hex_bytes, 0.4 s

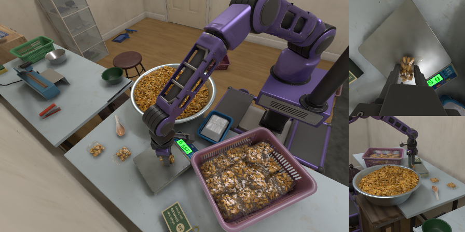R -65 582 255, 0 100 0, 15 0 99, 32. Camera 1356, -6 78 62, 100 7 0

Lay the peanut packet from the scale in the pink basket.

7E88006C780C8117D9BF5
